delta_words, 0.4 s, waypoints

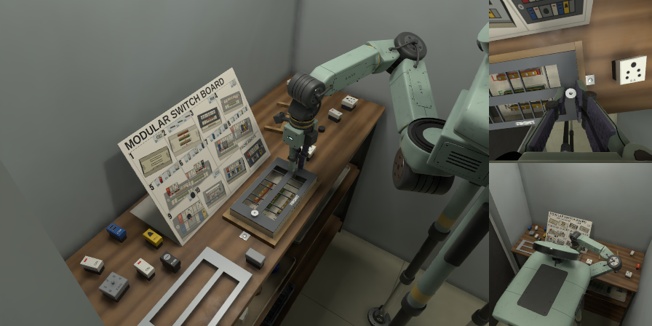R 155 701 739, 0 100 0, 69 0 72, 16. Base. Camera 1566, 1 69 73, 100 -1 0

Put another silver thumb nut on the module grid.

R right 0 cw 11 close 16 B500500500
